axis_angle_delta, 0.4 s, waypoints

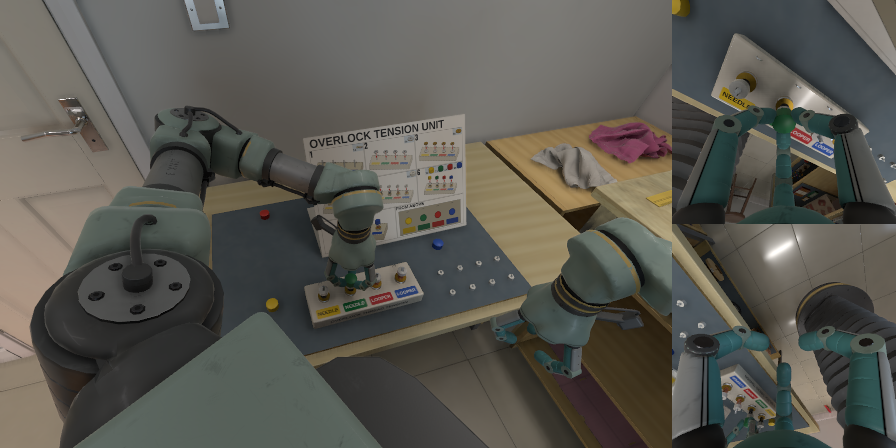R 464 1 138, 0 0 -100, -99 -12 0, 36, tips 0 -26 132, 23 13 133, -23 13 133. L 361 315 92, 0 0 -100, 80 60 0, 19, tips 0 18 146, 15 -10 145, -15 -10 145. Base. Head 47 46. Camera 81 61 664, 47 50 -73, 73 -68 0

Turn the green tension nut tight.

right position: 0.0 0.0 0.0; rotation: 0.60 -0.78 -0.20 0.2; thumb: 0.0 0.0 0.0; index: 0.0 -0.1 0.0; middle: 0.0 0.0 0.0
left position: 0.0 0.0 0.1; rotation: 0.00 0.00 -1.00 56.0; gripper: 0.5; thumb: 0.0 -2.3 -1.3; index: -2.8 1.7 -2.1; middle: 2.8 1.7 -2.1
base: 0.0 0.0 -0.1
